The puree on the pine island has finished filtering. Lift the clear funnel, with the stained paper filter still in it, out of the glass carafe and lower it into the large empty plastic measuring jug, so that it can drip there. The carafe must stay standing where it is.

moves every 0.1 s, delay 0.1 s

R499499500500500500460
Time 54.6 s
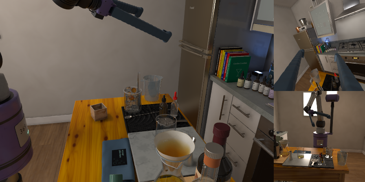C524 R521526491568531566553541426189e375416440

R499499496499499499460
R498500489497498499460
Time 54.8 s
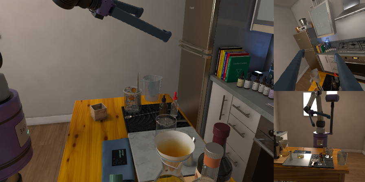C524 R520526491568531567554541426163e375416440

R497502477495497498460
R494503467492495496460
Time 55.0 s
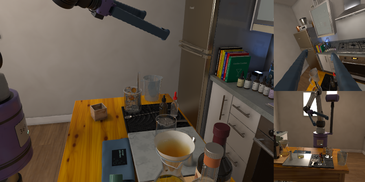C524 R520527486567533567556537426130e375416438

R493504458490494495460
R493506451488493494460
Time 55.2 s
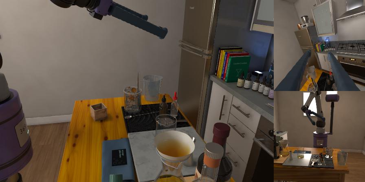C524 R518528477565535567561530426090e376417435

R493507448487492494460
R493507448487492494468
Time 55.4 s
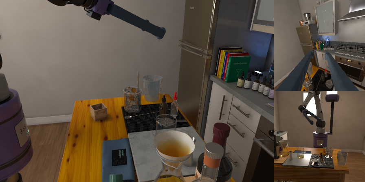C524 R517529469563537568565522427057e377417433

R492507448487492495500
R492507448486492495500
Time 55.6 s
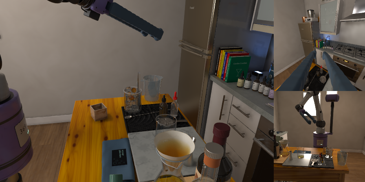C524 R515531455560542568571510430039e379419426

R492506447486492494500
R492507448487492494500
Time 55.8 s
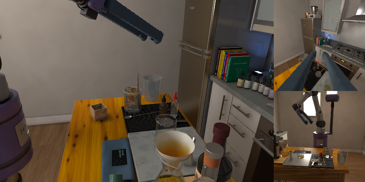C524 R514533444558546567576500435039e380420422

R493507448487492495500
R493507448486491495500
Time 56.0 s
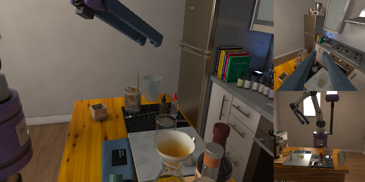C524 R512535432556550566579491440039e381421417

R493507448486491495500
R493508448486492495500
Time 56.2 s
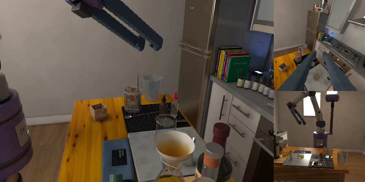C524 R510536421553554565583482447039e383423412

R493508448486491494500
R493508448485491494500
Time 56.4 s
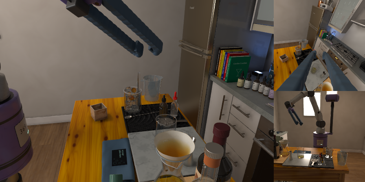C524 R509538410551558563585474455039e384425408

R494510447485491495500
R494510449485490495500
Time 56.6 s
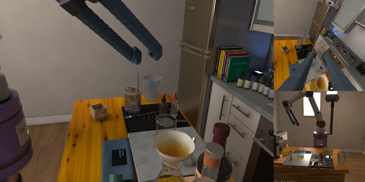C524 R507540398549563560587466464039e385427404

R494512450485490495500
R495513450486490495500
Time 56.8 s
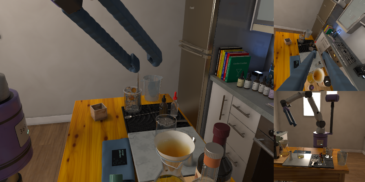C524 R506543387547567557588460475039e387429399

R496514453486490495500
R497516455485490495500
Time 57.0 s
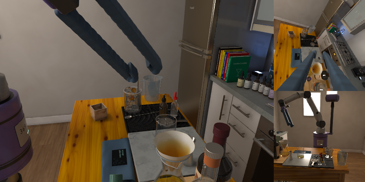C524 R505546377545571554588454486039e389432395

R498518459485489495500
R499519463485489495500
